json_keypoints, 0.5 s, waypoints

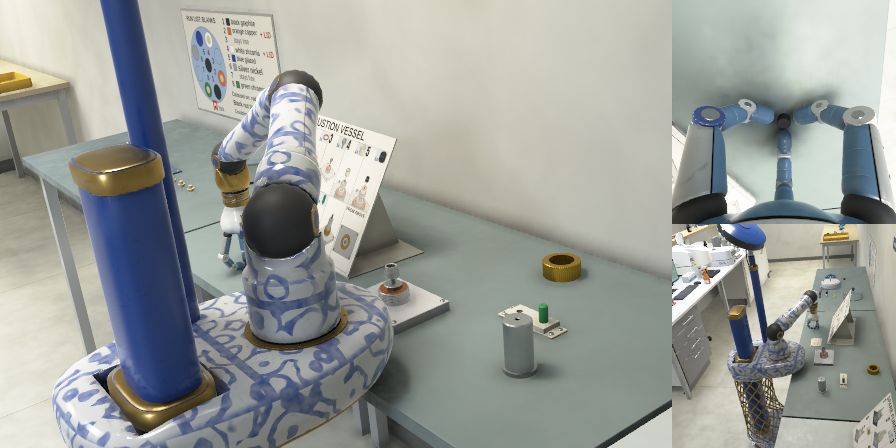R 242 538 2, 1 0 -100, -63 78 0, 25, tips 0 -21 133, 18 10 132, -18 10 133. Base. Camera -465 -1018 715, 49 80 -35, 82 -55 -12
{"arm": {"points": [240.8, 537.2, 122.0, 256.3, 520.0, 2.1, 227.8, 555.2, 2.0], "thumb": [0.0, -21.1, 133.0], "index": [17.6, 10.0, 132.4], "middle": [-17.7, 10.5, 132.6]}, "base": [0.0, 0.0, 0.000]}

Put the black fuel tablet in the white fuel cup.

{"arm": {"points": [240.8, 537.2, 122.2, 250.7, 527.0, 2.2, 233.4, 548.4, 2.1], "thumb": [0.0, -11.4, 133.0], "index": [9.8, 5.5, 132.5], "middle": [-9.3, 5.7, 132.7]}, "base": [0.2, -0.1, 0.000]}
